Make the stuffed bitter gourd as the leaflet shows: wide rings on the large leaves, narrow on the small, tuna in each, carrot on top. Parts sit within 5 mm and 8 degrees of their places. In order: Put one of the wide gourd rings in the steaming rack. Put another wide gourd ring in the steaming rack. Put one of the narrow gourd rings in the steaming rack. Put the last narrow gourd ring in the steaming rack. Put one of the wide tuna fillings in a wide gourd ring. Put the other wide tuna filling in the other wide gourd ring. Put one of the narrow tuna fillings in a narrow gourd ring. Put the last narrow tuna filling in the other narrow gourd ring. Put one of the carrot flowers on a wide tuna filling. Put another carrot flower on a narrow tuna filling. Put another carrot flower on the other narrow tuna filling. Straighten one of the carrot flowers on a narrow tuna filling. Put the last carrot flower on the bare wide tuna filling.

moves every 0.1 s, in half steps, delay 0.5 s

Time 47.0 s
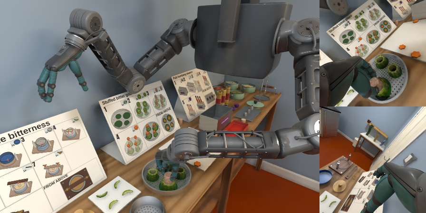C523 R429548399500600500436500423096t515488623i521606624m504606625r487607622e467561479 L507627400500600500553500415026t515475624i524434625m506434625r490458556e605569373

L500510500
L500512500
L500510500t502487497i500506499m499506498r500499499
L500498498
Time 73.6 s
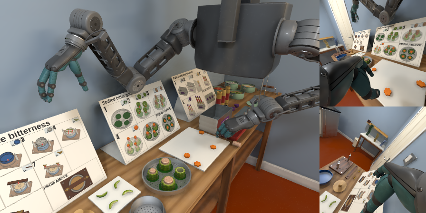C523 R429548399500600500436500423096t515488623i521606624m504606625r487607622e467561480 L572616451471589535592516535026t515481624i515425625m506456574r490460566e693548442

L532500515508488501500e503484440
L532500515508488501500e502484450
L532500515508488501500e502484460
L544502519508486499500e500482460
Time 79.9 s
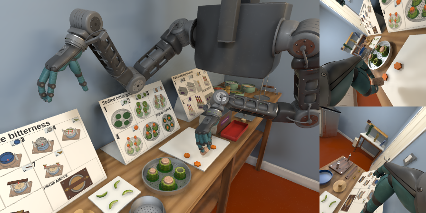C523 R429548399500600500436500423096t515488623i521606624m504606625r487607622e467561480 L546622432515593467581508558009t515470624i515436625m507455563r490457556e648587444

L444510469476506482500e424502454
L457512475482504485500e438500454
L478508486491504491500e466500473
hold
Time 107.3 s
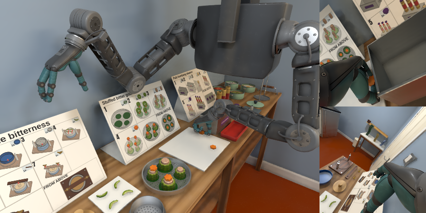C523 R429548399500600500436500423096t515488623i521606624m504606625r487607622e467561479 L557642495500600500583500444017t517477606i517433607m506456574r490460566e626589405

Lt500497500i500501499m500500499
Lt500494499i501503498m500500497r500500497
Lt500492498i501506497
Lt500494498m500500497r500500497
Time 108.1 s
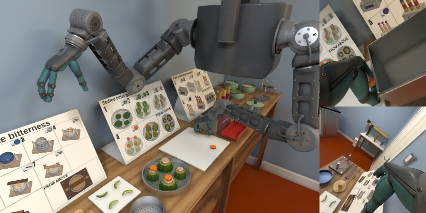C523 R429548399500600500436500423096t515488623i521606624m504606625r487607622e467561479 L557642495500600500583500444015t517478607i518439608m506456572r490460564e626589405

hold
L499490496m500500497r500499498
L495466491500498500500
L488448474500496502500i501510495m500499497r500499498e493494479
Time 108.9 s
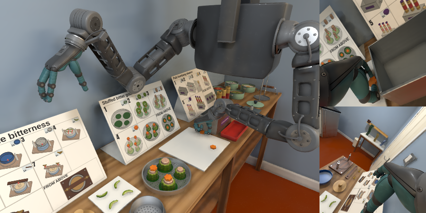C523 R429548399500600500436500423096t515488623i521606624m504606625r487607622e467561479 L557640495500600500583500444013t518475607i519438609m506456565r490459558e626589404

L453498400500490500500e497466441
L453500400500490500500
L451500397500490500500
L453500400500490500500
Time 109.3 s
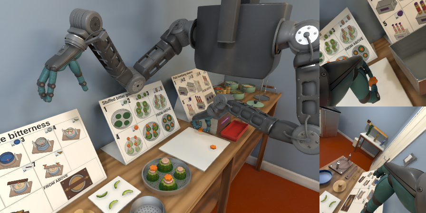C523 R429548399500600500436500423096t515488623i521606624m504606625r487607622e467561479 L551630481500600500586500449013t518475607i518438609m506455563r490458556e626587397

L453498400500490500500
L453500400500490500500e493464456
L453500400500490500500
L454500402500492502500
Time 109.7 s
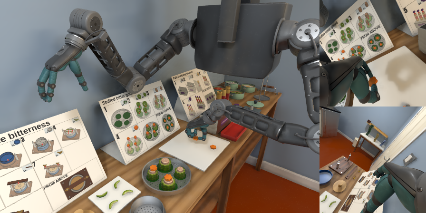C523 R429548399500600500436500423096t515488623i521606624m504606625r487607622e467561479 L541630459500600500589500455013t518475607i518438609m506455563r490458556e625580384

L458500407500492500500
L462500417500492500500
L468498434498494502500
L480500459498496500500
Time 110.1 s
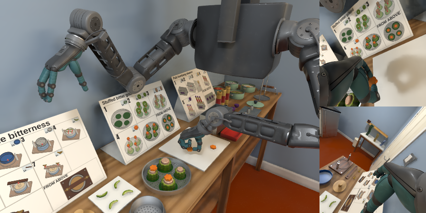C523 R429548399500600500436500423096t515488623i521606624m504606625r487607622e467561479 L530630438500600500592500461013t518475607i518438609m506455563r490458556e625572374

L493500483
L499500496
Lt497497498r500499500
hold
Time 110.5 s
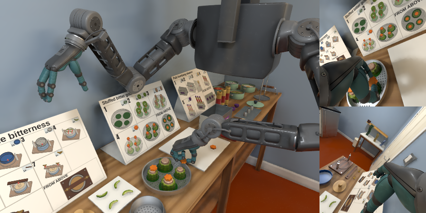C523 R429548399500600500436500423096t515488623i521606624m504606625r487607622e467561479 L521630418500600500594500467013t518475607i518438609m506455563r490458556e623566368

hold
L496508501499506506500
L493516503497512508500
L496518501497508506500
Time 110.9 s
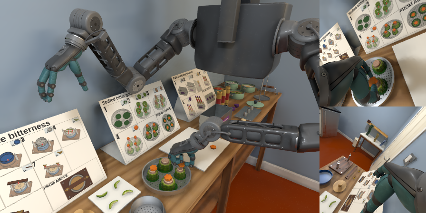C523 R429548399500600500436500423096t515488623i521606624m504606625r487607622e467561479 L520630415500600500595500468013t518475607i518438609m506455563r490458556e622565367

L496514501
L498508502
L500504500
hold
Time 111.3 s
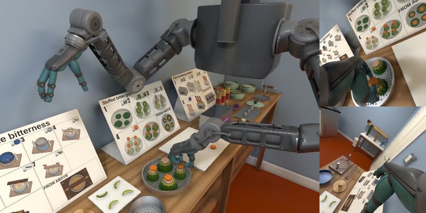C523 R429548399500600500436500423096t515488623i521606624m504606625r487607622e467561479 L519631415498600499594502465013t516475607i518438609m506455563r490457556e622565367

hold
Lt500498499i502508496
L500502500t500499500i501503499
L500500500t500501500i500499500
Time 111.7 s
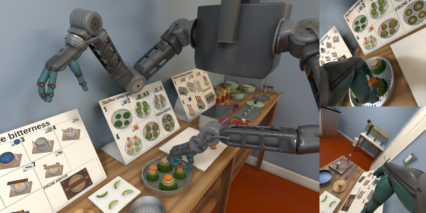C523 R429548399500600500436500423096t515488623i521606624m504606625r487607622e467561479 L518633415496600498593503463013t516475607i518438609m506455563r490457556e622565367

L498496500t499504500i499497500
L494482501t499506500i499495500
L484468500t498510501i498485498m500501505r500502504
L454470497502500498500t499506500i498488499m500502507r500503506
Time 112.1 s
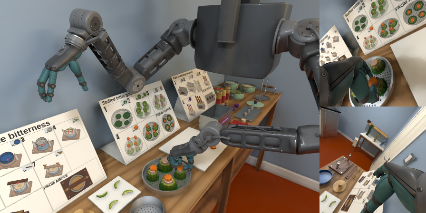C523 R429548399500600500436500423096t515488623i521606624m504606625r487607622e467561479 L518633415496600498593503463013t516475607i518438609m506455563r490457556e622565367

L426480497503502496500t501500499i499493499m500502508r500503507e423490498
L410490496503502496500m500500506r500501506
L411498497501500496500m500499504
L432506498501498496500
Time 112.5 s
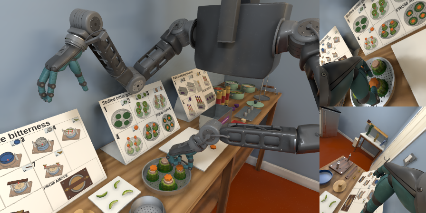C523 R429548399500600500436500423096t515488623i521606624m504606625r487607622e467561479 L518631415496600498593503463020t516480607i517434609m506455563r490457556e621565367

L452510499500500498500m500500502r500500501
L474508498m500500501
L492502499500500500500
hold
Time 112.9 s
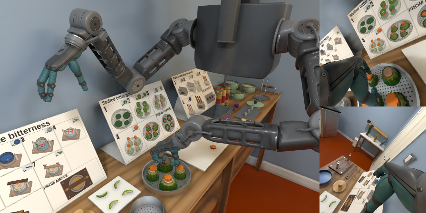C523 R429548399500600500436500423096t515488623i521606624m504606625r487607622e467561479 L502627414498600500593501462026t516482607i516424608m506457572r490460564e608563367

hold
hold
L500502500
L500506500
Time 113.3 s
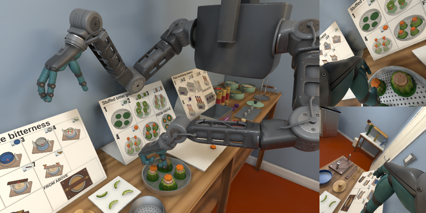C523 R429548399500600500436500423096t515488623i521606624m504606625r487607622e467561479 L493629414500600500593500462026t516481607i516424608m506457574r490460566e597563370

L502510500
L502512500
L500512500
L500510500
L500510500
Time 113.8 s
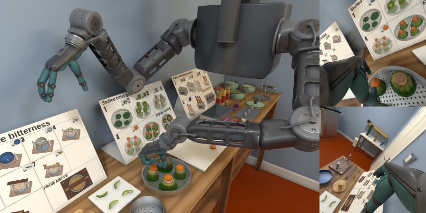C523 R429548399500600500436500423096t515488623i521606624m504606625r487607622e467561479 L493629414500600500593500462026t516481607i516424608m506457574r490460566e597563370

L502510498
L500506500
L500502500500498502500
hold
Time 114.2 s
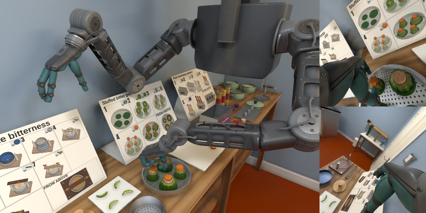C523 R429548399500600500436500423096t515488623i521606624m504606625r487607622e467561479 L493632414500600500593500462026t516481607i516424608m506457574r490460566e597564371

L500500500500500500500
hold
hold
Lt501495500i501505500
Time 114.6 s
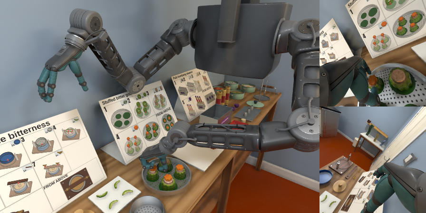C523 R429548399500600500436500423096t515488623i521606624m504606625r487607622e467561479 L493633414500600500593500463026t516481607i516424608m506457574r490460566e597565372

hold
Li501505500
Li500505500
Li501505500
Lt500499500i501505500
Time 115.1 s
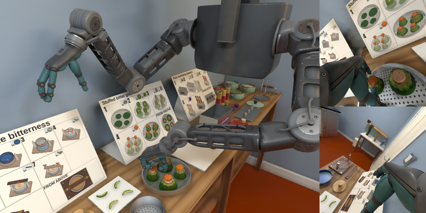C523 R429548399500600500436500423096t515488623i521606624m504606625r487607622e467561479 L493633414500600500593500463026t516481607i516424608m506457574r490460566e597565372

Lt500497500i501505500
Lt500496500i500505500
Lt500500499i500501499
Lt500498498i500503498m500500499
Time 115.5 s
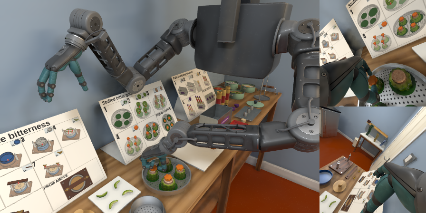C523 R429548399500600500436500423096t515488623i521606624m504606625r487607622e467561479 L493633414500600500593500463018t517476607i517430608m506457574r490460566e597565372

Lt500495498i501505497m500500497r500500497
Lt500493498i501506497
Lm500500497r500500497
Lt500494497i501508497m500500497r500500497
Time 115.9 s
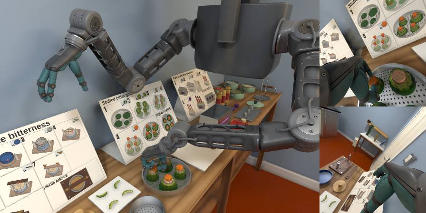C523 R429548399500600500436500423096t515488623i521606624m504606625r487607622e467561479 L493633414500600500593500463014t517475607i518435608m506457574r490460566e597565372

Lm500500497r500500497
Lt500494498m500500497
Lm500500497r500499497
L500498498
